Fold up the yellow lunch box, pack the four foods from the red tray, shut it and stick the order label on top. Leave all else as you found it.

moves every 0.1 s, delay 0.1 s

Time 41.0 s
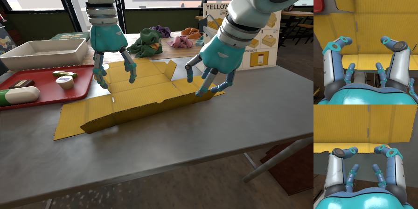C542 R538545323488594531590523463052t500468624i533500623m500533623r467500623e612478289 L477542327500600501540499592086t500550624i547500623m500450624r453500623e414469296 E500542

R512500501502501501500i499500500r501500500 L497497479503499501500t500493500i495500500m500504500r505500500
R509500502i498500500m500498500r502500500 L497499479504499501500t500492500i496500500m500504500r504500500
R508500502500501501500t500502500i499500500r501500500 L495501480505499502500i495500500m500504500r505500500
R508501501500501501500i498500500m500498500r502500500 L495502480505499502500t500496500i495500500m500504500r504500500
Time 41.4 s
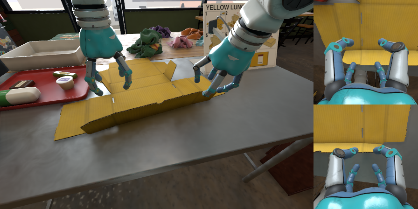C542 R543545324487594532589525462049t500469624i531500623m500531623r469500623e616478286 L475542317497600508539494592074t500542624i541500623m500455624r459500623e410467295 E500542

R507501501500502501500i499500500r501500500 L495502480506498502500t500495500i495500500m500508500r505500500
R507500502i498500500r502500500 L495503479506498502500t500495500i495500500m500505500r505500500
R507500502500502500500t500501500i499500500m500499500r501500500 L495503479506499502500t500494500i495500500m500505500r505500500
R507500502i498500500m500498500r502500500 L495503480506499502500t500495500i495500500m500506500r505500500
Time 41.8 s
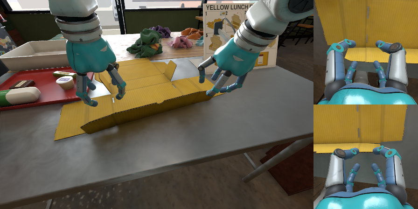C542 R545546325487594533588526461046t500470624i530500623m500530623r470500623e619478285 L473544310494599516537487592063t500537624i537500623m500460624r463500623e407467294 E500542

R507500502500501501500t500501500i499500500m500499500r501500500 L495503479506498502500t500494500i494500500r505500500
R506500502500502501500t500505498i494500498m500494498r506500498 L495503479506498502500m500506500r505500500
R506501502t500502500i498500500m500498500r502500500 L496503479506498502500t500494500i494500500m500506500r505500500e503503501
R507501502500501500500t500504499i495500499m500495499r505500499 L495503480506498502500m500506500r505500500e506502502
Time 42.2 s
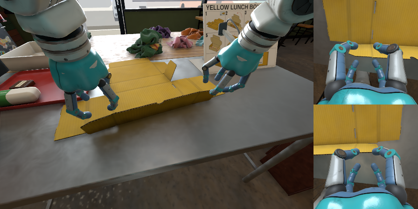C542 R548547326487594533587526459039t500474623i526500622m500526622r474500622e620478284 L470546302491596525535480592051t500531624i531500623m500466624r469500623e407468294 E500542

R507501502500501500500t500500501i499500501m500499501r501500501e504499498 L495503481506499502500t500495500i495500500m500506500r505500500e505506501
R505504502499501500500t500503499i497500499m500496499r503500499e501500499 L495507484505500502500i496500500m500506500r504500500e504510501
R502507505t500502501i499500501m500498501r501500501e499503500 L496510490504500502500t500495498i494500498m500507498r505500498
R499516506t500503499i497500499m500497499r503500499e495510502 L496516498t500497500i496500500m500504500r503500500
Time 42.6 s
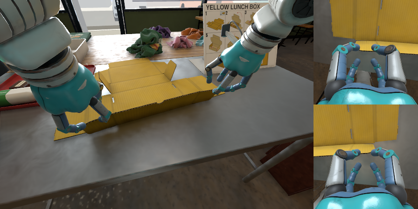C542 R550549328488594532587526457035t500476623i524500622m500524623r476500622e621479283 L468549296488594532534474590039t500526623i526500623m500473624r473500623e409471294 E500542

R498520508500499500500t500505498i492500498m500492497r508500498e491512504 L496520504500501500500t500496499i496500499m500505499r504500499
R497521509500498499500t500501500i500500501m500499500r500500501 L496522508499502500500t500494498i492500497m500508497r508500498
R496520508500498499500t500503499i497500499m500496499r503500499 L496521508499502501500t500499500i499500500m500501500r501500500
R498512504t500500502i501500502m500502502r499500502 L497513505t500498499i496500499m500504499r503500499
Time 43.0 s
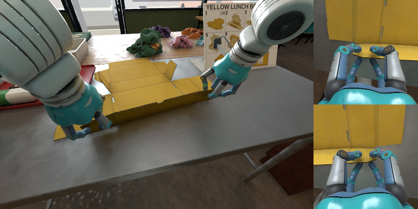C542 R549558332488594531588525459028t500479622i521500622m500520622r479500622e617483285 L466558298487594531536475590027t500520622i520500621m500480621r479500621e409476294 E500542

R499503501t500501500i497500499m500498500r503500499 L499503501t500501502i502500502m500499502r499500502
R500499499500500500500t500499501i500500501m500502501r500500501 Lt500499500i498500500m500502500r502500500
R500498499t500503499i496500499m500496499r504500499 Lt500499501i500500501m500501501r500500501
Rt500502501i499500501m500498501r501500501 Lt500496500i497500500m500504500r504500500
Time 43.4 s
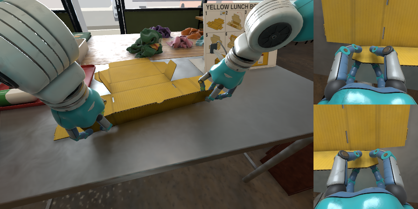C542 R549560332488594531588525459027t500479623i520500623m500520622r480500622e616484285 L466559299487594531537475590027t500520623i520500622m500480623r479500622e408477293 E500542

Rt500504501i496500501m500497501r504500501 Li497500501r503500501
Rt500504501i497500501m500497501r503500501 Lt500496500i496500500m500505500r504500500
Rt500505500i495500500m500495500r505500500 Lt500496500i496500500m500505500r504500500
R500499499t500506500i494500500m500495500r506500500 Lt500496500i495500500r505500500
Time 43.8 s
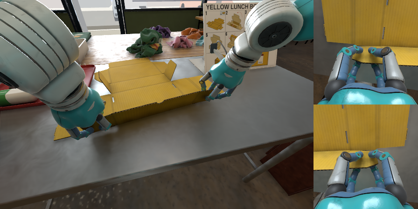C542 R549560332488594531588525459019t500484624i516500623m500516623r484500623e616484285 L466559299487594531537475590018t500516623i516500623m500484623r483500623e408477293 E500542

Rt500506500i494500500m500495500r506500500 Lt500496500i496500500m500505500
Rt500506500i495500500m500495500r505500500 Lt500496500i496500500m500505500r505500500
Rt500506500i494500500m500494500r506500500 Lt500496500i495500500m500505500r505500500
Rt500506500i494500500m500494500r506500500 Lt500495500i495500500m500505500r505500500
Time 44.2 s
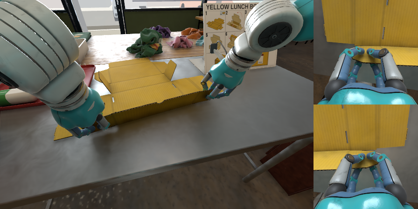C542 R549560332488594531588525459007t500490624i511500624m500511624r489500624e616484285 L466559299487594531537475590009t500511623i512500623m500489623r488500623e408477293 E500542

Rt500501499i494500499m500499499r501500499 Lt500495500i495500500m500506500r505500500
Rt500504498i496500498m500495498r505500498 Lt500498500i495500500m500501500
Rt500507495i491500494m500490494r510500494 Lt500498498i495500497m500506496r505500497
Rt500511494i487500492m500485492r515500492 Lt500494496i490500494m500511493r510500494
Rt500511493i486500491m500485491r515500491 Lt500491494i487500491m500515490r514500491
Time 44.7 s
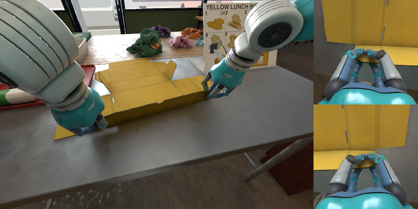C542 R549560332488594531588525459003t500492623i508500623m500509623r491500623e616484285 L466559299487594531537475590003t500508622i508500623m500492623r491500623e408477293 E500542

Rt500511494i487500492 Lm500513492r513500492
Rm500486492 Li488500493r512500493
Lt500493496
hold
R500498497 L500499498
R502498488500502500500 L500499494500503500500
R503498478501503500500 L500498489500505500500
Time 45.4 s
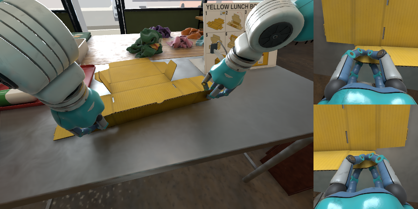C542 R549560330488594531587525458003t500493623i508500623m500509623r492500623e617484284 L466559298488594532538475589003t500508622i508500622m500492622r491500622e408477293 E500542

R503498473501504500500 L500498487500505500500
R503499471501505500500 L499498487501505500500
R503499472501504500500 L499499487501506500500
R503499472500504500500 L500499487500506500500
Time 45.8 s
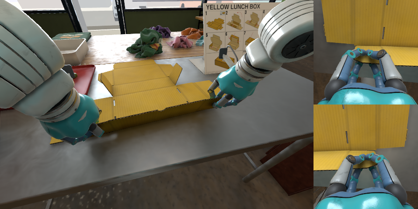C542 R551560317490594534584526453003t500493623i508500623m500509623r492500623e622486281 L466559292491594533546475585003t500508622i508500622m500492623r491500622e407478293 E500542

R503499472500505500500 L500498490500507500500e501496501
R502498472500506500500 L499498493500508501500
R500498473499506499500e501506497 L498498496500509501500
R499499473499507499500e499506499 L497499497499509500500
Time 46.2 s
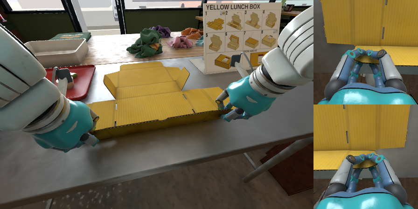C542 R552560307494594534580525446003t500493623i508500623m500509623r492500623e624489278 L465559290493594534556475579003t500508622i508500622m500492623r491500622e407476293 E500542

R498498472499507500500e499508498 L497499499499509500500
R499498471499507500500e498510497 L497498499500510500500
R499499472499507499500e497511498 L498498499500510500500
R498499474500507499500 L498498499499509500500
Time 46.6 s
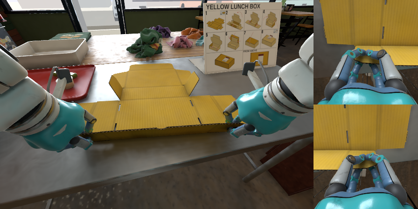C542 R552559295498594534574524437003t500493623i508500623m500509623r492500623e624492277 L464559289498594534566476571003t500508622i508500622m500492623r491500622e405474292 E500542

R499499484 L498499499499506500500
R499499494 L500499499500502500500
R500499499
hold
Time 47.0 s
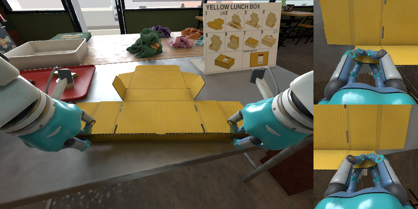C542 R552559291500594534572524434003t500493623i508500623m500509623r492500623e623495276 L463559289499594533570477568003t500508622i508500622m500492623r491500622e404473292 E500542

R500498501498498499500 L500498501499502500500
R499498510490486496500 L500498510490514504500
R497497521482474493500 L501497520482527507500
R495495524483466493500 L503495524483534507500
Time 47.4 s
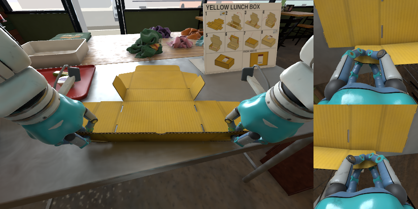C542 R552559295500598520584511447003t500493623i508500623m500509623r492500623e622488281 L463559293500598520583489554003t500508622i508500622m500492623r492500622e405465293 E500542

R492496521488461494500 L505496522488538505500
R490497516494459496500 L508497516493541505500
R489498513498457496500 L511498513498543504500e522487506
R488498510500457496500 L513498510500543503500
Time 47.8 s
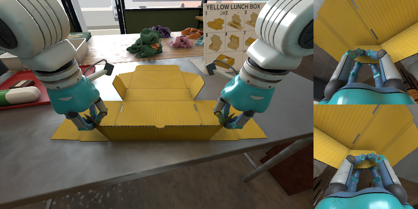C542 R548558303500600509600500505003t500493623i508500623m500509623r492500623e615481287 L467558301500600509600500498003t500508622i508500622m500492622r492500622e412456295 E500542

R486498507500457496500 L515498507500544504500
R484499505500457497500 L516499505500544504500
R484499503500457497500e481490511 L516499503500544504500
R484499500500456496500 L516499501500543504500
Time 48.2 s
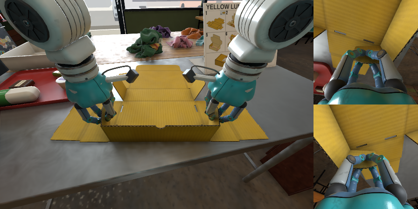C542 R541558306500600508577495564003t500492623i507500623m500509623r492500623e607477292 L473557304500600509578506438003t500508622i508500622m500492622r492500622e421453297 E500542

R484499498500457496500 L516499498500543504500
R485499495500457497500 L516499495500543503500e522496502
R487499493500460497500i488499493r513499493 L515499494500540503500
R497499497501489499500 L504499498500512501500
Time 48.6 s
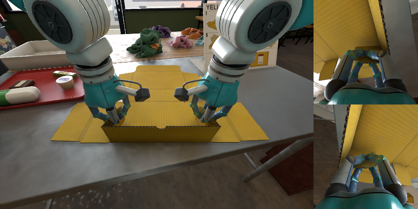C542 R534558304500600509522492597003t500492624i507500623m500509623r492500623e600474295 L481558302500600509524508403003t500509622i508500622m500492622r492500622e430452298 E500542

R508499503500521502500t500509495i490499494m500489494r510499494 L491499503500479498500m500512494r510500495
R514499504500537503500t500503498i496500498m500496498r504500498 L484498504500463497500
R515498503500539503500t500499500i501500500m500501500r499500500 L484498502500461497500t500494497i491500495m500509496r507500496e482502498
R514498500501535503500t500498500i502500500m500502500r498500500 L486498499502465497500t500498499i497500498m500504498r503500498e486501498
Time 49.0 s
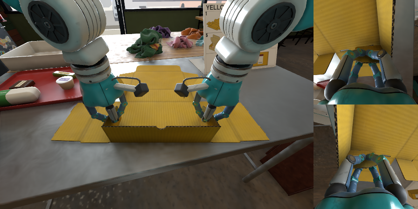C542 R539558305500600508563493578005t500491624i508500623m500510623r491500623e605476293 L475558304500600508565507424004t500509622i508500622m500492623r492500623e424453297 E500542

R512498498503530503500t500500499i500500499m500500499r500500499 L488498497503470497500t500501500i501500500m500500499r500500499e488502498
R509498495506522503500t500499500i501500500m500501500r499500500 L491498495505477497500t500502500i502500500m500498500r498500500
R506497493508517503500t500497500i503500500m500503500r497500500 L493497493508483498500t500500499i499500500m500500499r501500500
R505497492508515503500t500492500i508500500m500508500r492500500 L495497492509485498500t500501500i501500500m500499500r499500500
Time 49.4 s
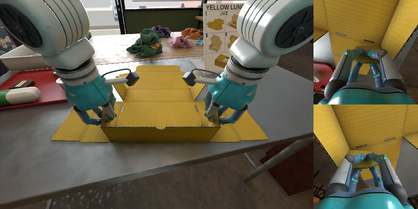C542 R543558304499599516587492549009t500490624i510500623m500511623r489500623e611479290 L471557302500599516588508453007t500510623i510500623m500490623r490500623e419454297 E500542

R505497492508514503500t500495500i505500500m500505500r495500500 L495497492508486497500t500503500i503500500m500497500r497500500
R505497493508514503500t500493499i507500500m500508500r493500500 L495497493508486496500t500509500i509500500m500491500r491500500
R505495492508514503500t500497499i503500500m500503500r497500500 L495495492508486496500t500506500i506500500m500494500r494500500
R504481489505510503500t500495500i505500500m500504500r495500500 L498481489506489497500t500508500i509500500m500491500r491500500
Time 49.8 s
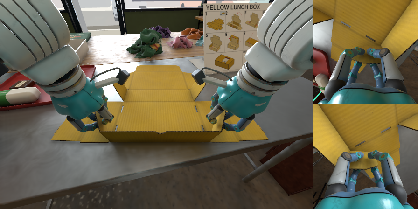C542 R546556301500596528596492528023t500482623i517500623m500518623r483500623e614482287 L469556299500596528596508474018t500517622i515500623m500485623r485500623e415458296 E500542

R502466486502507502500i504500500e505483501 L500466486503493498500t500503501i505500501m500495501r495500501e496477497
R500472486501512503500t500496500i506500500m500504500r495500500 L501471487501488496500t500505500i506500500m500494500r494500500
R499488487501519506500t500497500i504500500 L500487488501481494500t500504500i504500500
R498496489502524508500t500496500i505500500m500505500r495500500 L501497489501476493500t500505500i505500500m500495500r495500500
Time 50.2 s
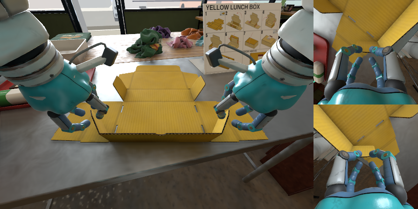C542 R546546296499595531600498509030t500478623i522500623m500522623r478500623e616479287 L469546294500595531600502493030t500522623i521500623m500479623r479500623e412453295 E500542

R498499489502525508500 L502500489502475492500
R498500489501525508500t500496500i505500500m500505500r495500500 L502500489502474491500t500504500i505500500m500495500r495500500e497517501
R498500489501526509500m500503500r497500500 L502500489502474491500t500503500i504500500m500496500r496500500
R498501489502526509500t500495500i505500500m500505500r496500500 L502500489502474491500t500504500i505500500m500495500r495500500
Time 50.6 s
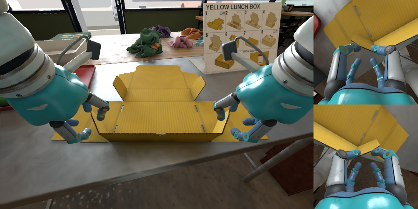C542 R545546292500594533595511471039t500474623i526500623m500526623r474500623e616486285 L470546290500594534594489532039t500526623i526500623m500474623r474500623e411460295 E500542

R499501489502525509500t500497500m500503500 L502501489502475491500t500503500
R499500489502526509500t500495500i505500500m500505500r495500500e499518494 L501501489502474490500t500505500i505500500m500495500r495500500
R498500490502525509500e498517495 L501500490502475491500m500497500
R498500493501516506500 L501499493501484494500
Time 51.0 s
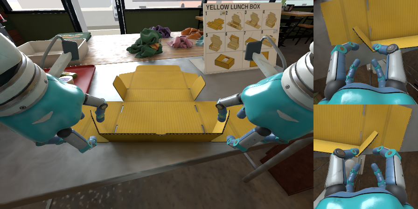C542 R545547287500593536575524439048t500469623i531500623m500531623r469500623e616495282 L470547286499593536573476564048t500531623i531500623m500469623r469500623e410470295 E500542

L501499497
hold
R500499499500500500500
hold
R500500500 L500500500
R500509504499500500500 L500510504499500500500
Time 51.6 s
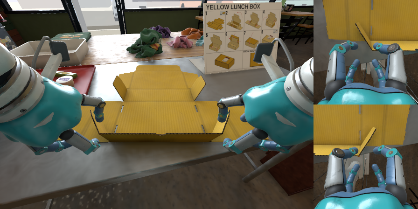C542 R544548287500593536571526435051t500468623i532500623m500532623r468500623e615496282 L470547285500593536570474567050t500532623i532500623m500469623r468500623e409471294 E500542

R499520508498500500500 L500521509497500500500e498508499
R497523510497500500500 L502523511497501500500
R494519509496500500500 L506518511497501500500
R488509508496500500500 L512509510496500500500
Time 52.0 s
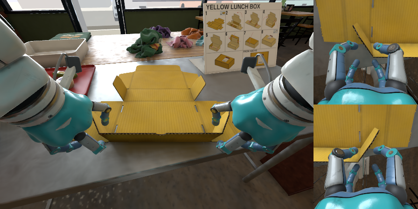C542 R544556290500594533571523434051t500468623i532500623m500532623r468500623e615499280 L471555289500594533571477567050t500532623i532500623m500469623r468500623e410475294 E500542

R482501508496501500500m500499500r501500500 L517501509495500500500
R480498508493500500500t500504499i495500499m500494499r506500499 L520498508493500500500t500496499i494500499m500506499r505500499
R480498508490500500500t500508498i489500497m500489497r511500497 L520498508491500500500t500493498i488500497m500511497r511500497
R481497507490500501500t500512496i483500494m500483494r517500494 L519498506490501500500t500488496i481500494m500518494r518500494
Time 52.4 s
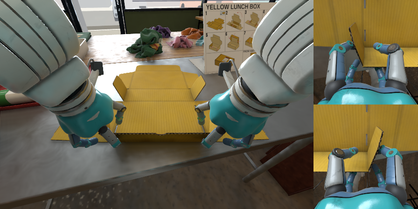C542 R536557294501597524571516432047t500470623i531500623m500530623r470500623e607500285 L479557293499597524570484569046t500531623i531500623m500471623r470500623e415474296 E500542

R484497504492499501500t500511496i482500493m500483493r517500493 L516498504491501499500t500488496i480500492m500519492r519500493
R489498502495498500500t500510496i482500493m500484493r515500493 L511498502494502499500t500488495i480500491m500519491r518500492
R494499500497497499500t500507497i484500494m500488495r511500495 L505498501498503500500t500495498i489500495m500509496r508500497
R496499499499496500500t500509496i479500490m500487493r512500494 L504498500499504500500t500495498i484500492m500509495r508500496
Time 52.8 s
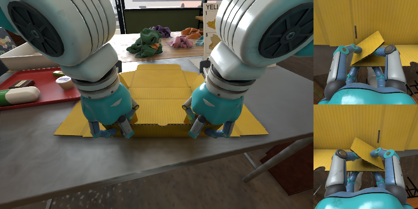C542 R530557295501599513573508432016t500483618i523500620m500513617r488500616e602499287 L484557294500599513572491568016t500516618i521500620m500487617r488500616e418474297 E500542

R497498499499496500500t500508496i476500488m500488493r511500494 L504499499499503500500t500496498i482500491m500509495r508500496
R497498499499497500500t500508496i473500485m500487492r512500493 L504498499499503500500t500492496i475500486m500515491r513500492
R496499499499497501500i472500484 L503498499499504500500t500492495i474500484r512500492
R496499499499497501500i472500483m500488492 L504498499499504500500t500487494i468500481m500519489r517500490
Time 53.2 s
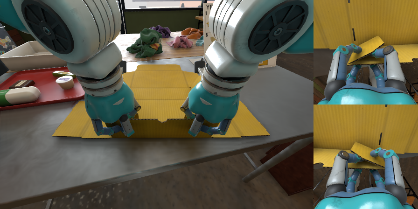C542 R530557295501599511576507435007t500488616i522500620m500508615r493500614e602499288 L485557294499599511576493565008t500513616i521500620m500491615r493500614e419474297 E500542

R496498499499497500500t500506496 L505498499499503499500i467500480r515500490e504497501
R495498499499496501500r510500493 L505498499499503499500
R494498499499496501500 L505498499499504499500m500518487r515500489
L506498499i468500478
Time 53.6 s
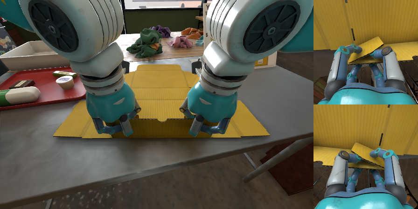C542 R530557296501600509579505439007t500488616i521500620m500508615r493500614e601498288 L485557295498600509579496562006t500512617i520500621m500492616r494500615e420473297 E500542

Lm500519486
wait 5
R495497498500501502500 L504497499501499498500i470500480m500517487r514500490
R496497498501502502500t500504497i475500485m500489493r507500495 L503497498501497498500t500493496i474500484m500514491r510500493
R497498498501503502500t500502499i478500488m500492495r505500497 L503498498501496498500t500498499i480500490m500507496r503500498
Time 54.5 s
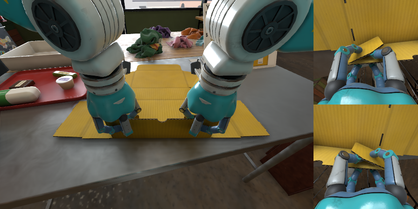C542 R530557296501600509579505438007t500488616i521500620m500508615r493500614e601498288 L485557295499600509578495562006t500512617i520500621m500492616r494500616e420473297 E500542

R498498498501504501500t500501499i484500492m500495497r503500498 L502498499501496498500t500499500i487500494m500503498r501500499
R499498499501504501500t500501500i494500498m500498499r501500499 L501498499502496499500t500499500i495500498m500501499r501500500
R500498499502504502500t500499500i499500500m500501500r499500500 L499498498502496499500t500500499i499500500m500499500r500500499
R501498499502505502500t500498500i501500500m500502500r498500500 L498499498501496499500t500502500i500500499m500498500r499500500
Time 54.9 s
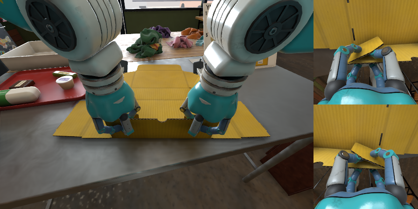C542 R530557296501599510575506435008t500488616i523500621m500509615r492500615e602499287 L485557295499599511575493566007t500512618i522500622m500491617r493500616e419473297 E500542

R503498498502505501500t500499500i499500500m500501500r500500499 L497499498501495499500t500500499i498500499m500500499r501500499
R508499497504504500500t500499500i499500499m500501500r499500500 L492499497504496500500t500501500i499500499m500499500r500500499
R513499495506502500500t500496500i502500499m500503500r498500500 L488499495507498500500t500504501i502500500m500497501r498500500
R516499493508501500500t500489504i508500501m500516505r484500505 L485499493509499500500t500514504i510500501m500482505r482500505
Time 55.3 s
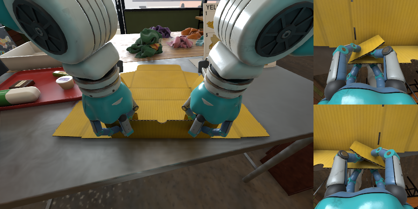C542 R532557295500599515571511431011t500486616i525500621m500510615r490500615e605499286 L483557294500599515571490570010t500513617i523500622m500490616r491500616e417474296 E500542

R516497492509501500500t500486505i511500501m500523507r477500507 L484497492509499500500t500515505i513500501m500479506r475500506
R513488491508500500500t500487506i509500502m500519507r479500507 L487488491507500500500t500513504i510500501r476500506
R509479491505499500500i502500501m500510504r489500504 L491479491505501500500t500507502i503500501r489500503e493484500
R507475494501497499500t500495502i498500501 L494475494502503500500t500504501i498500500m500496501
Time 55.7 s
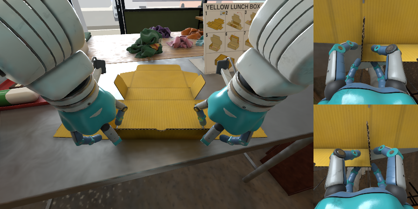C542 R538554292500596527571519432045t500472622i534500622m500530622r470500622e611498284 L477553291500596526571482568044t500528622i534500623m500471622r469500622e413471296 E500542

R506476497499492498500t500498501r500500501 L494476497499507501500i496500500r502500500
R509484503498485497500t500502500i498500500m500496500r503500500 L490483504497515503500t500497500i496500499m500504500r504500499
R513491510497479496500t500501500i498500500m500499500r501500500 L486491510496521504500t500499500i497500500m500501500r502500500
R515496514496476496500t500503499i496500499m500495499r504500499 L485496513496524505500t500497499i496500499m500504499r504500499
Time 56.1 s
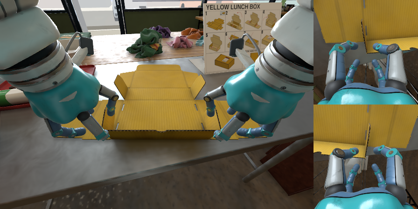C542 R542546292499597525582516445046t500470623i532500623m500530623r469500623e615489284 L473546291501597525581485556045t500529623i531500623m500471623r469500623e407462294 E500542

R516498515495475496500t500500501i498500500m500500501r501500500 L485498514496526504500t500500501i499500501m500499501r501500501
R516498515496474496500t500503499i496500499m500495499r505500499 L484499515496527504500t500497499i497500499m500503499r503500499e485483492
R516498515496473497500t500500501i499500501m500501501r500500501 L483499515497527503500t500500501i499500501m500500501r500500501e488482492
R516499515497473498500 L483498514497527503500e489485492
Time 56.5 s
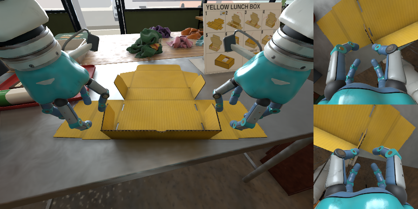C542 R548546299496598518597507479042t500472623i529500622m500527623r472500622e622481282 L466545298504598518597492522042t500528623i529500623m500472622r472500623e401454290 E500542

R516499515497473498500t500500501i499500501m500501501r500500501 L484498515496527503500i501500501m500499501e488490492
R516498514497473498500 L484499515496527502500i499500500m500500501r501500500e488493492
R516498515497473499500t500501500i499500500m500499500 L484499515497527501500t500499500m500501500e490493493
R516498515497473500500i499500500 L484498514497527500500r502500500
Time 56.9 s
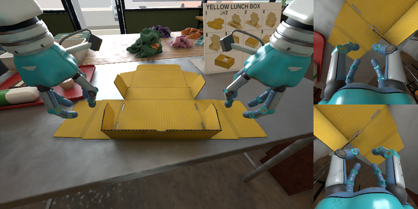C542 R556545305494599511598504519043t500472624i528500623m500528624r472500623e627475279 L459545304506599510598496482043t500528623i528500623m500472623r471500623e396450287 E500542

R517499515498473500500t500502499m500498499r502500499 L484498514498528500500r501500500
R517499514498473500500i498500500r501500500 L483499514498527500500t500495498i494500498m500507498r506500498
R517500514498474500500i499500500 L482501514498526500500t500498500i498500500m500502500r502500500
R521507512499478501500t500504499i494500498m500494498r505500498 L479507511498522500500t500496499i495500499m500505499r505500499
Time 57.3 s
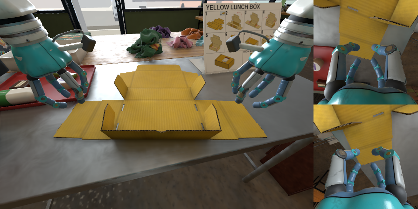C542 R564546313491600503580506559039t500474623i527500623m500526623r473500623e629472277 L451545312510599503581494441035t500525622i525500622m500476622r475500622e392450284 E500542

R525515508499484501500t500501500i498500500m500498500r502500500 L474515507499516500500t500500501i500500501m500500501r500500501
R531525504499491500500t500503499i494500498m500495499r506500498 L468525503500509499500t500497499i496500499m500505499r504500499
R533530500500497500500t500499501i501500501m500501501r500500501 L467530500t500501501i501500501m500499501r499500501
R522520499t500503499i496500499m500496499r504500499 L478520499500501500500
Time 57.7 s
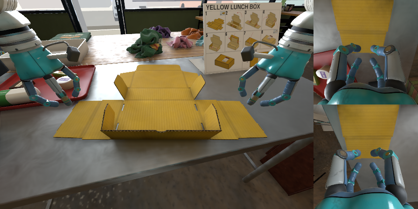C542 R575554315490599499570508571033t500476622i523500622m500523622r477500622e633476272 L440554314511599500571492430032t500523623i523500622m500478623r477500623e386457281 E500542

R508506499t500499501i502500501m500502501r498500501
Lr499500500
L500499499m500499500
L500499499
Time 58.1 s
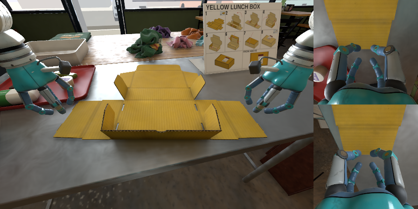C542 R578558315490599500570507571035t500476623i524500623m500524623r476500623e634476271 L436557314511599500570493429036t500525624i524500623m500476623r476500623e385458280 E500542

hold
R501504500 L500504501
R502513502e497505503 L499513503
R504519504 L498519505e506512506
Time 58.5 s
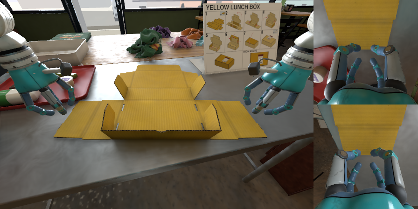C542 R579561316490599500570507571035t500476623i524500623m500524623r476500623e634477272 L436560315511599500571493429036t500525624i524500623m500475623r476500623e386460281 E500542

R504519505 L498520504e507512507
R503517502 L499516503
R501513500 L500513501
R499508499 L500508500
